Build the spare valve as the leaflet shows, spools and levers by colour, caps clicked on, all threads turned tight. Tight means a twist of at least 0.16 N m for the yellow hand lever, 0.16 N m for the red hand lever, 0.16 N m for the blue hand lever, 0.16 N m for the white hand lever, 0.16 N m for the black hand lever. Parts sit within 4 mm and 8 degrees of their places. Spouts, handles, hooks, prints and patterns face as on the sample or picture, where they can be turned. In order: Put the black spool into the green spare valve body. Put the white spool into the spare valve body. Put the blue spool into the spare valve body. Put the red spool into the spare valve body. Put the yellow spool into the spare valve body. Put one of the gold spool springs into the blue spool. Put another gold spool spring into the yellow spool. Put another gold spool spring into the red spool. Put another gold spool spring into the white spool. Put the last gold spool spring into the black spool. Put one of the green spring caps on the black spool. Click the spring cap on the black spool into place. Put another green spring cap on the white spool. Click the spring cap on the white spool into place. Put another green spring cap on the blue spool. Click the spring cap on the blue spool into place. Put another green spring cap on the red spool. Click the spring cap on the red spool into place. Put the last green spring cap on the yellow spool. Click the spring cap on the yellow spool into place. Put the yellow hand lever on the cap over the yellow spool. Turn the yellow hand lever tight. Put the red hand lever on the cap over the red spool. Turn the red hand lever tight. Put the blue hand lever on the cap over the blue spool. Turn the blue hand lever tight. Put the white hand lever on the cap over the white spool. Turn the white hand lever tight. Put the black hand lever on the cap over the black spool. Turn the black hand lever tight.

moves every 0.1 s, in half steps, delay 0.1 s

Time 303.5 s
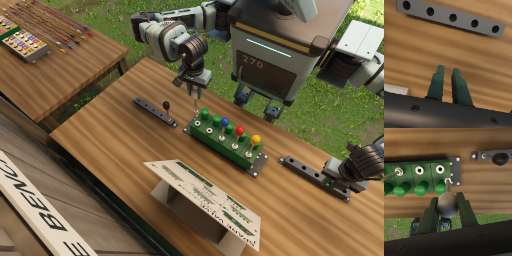C558 R499659384500600500408500539030e450622440 L613686303500600500580500441014e684630330

R551498437498420500500e537494427
R541514449498422498500e531512441
R531528462498426498500e523520460
R516534480498444500500
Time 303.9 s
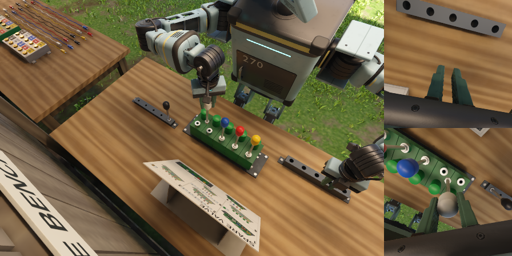C558 R510659370500600500402500480030e457620424 L613686303500600500580500441014e684630330

R506524494498464500500
R500516500500482500500
hold
R500500500
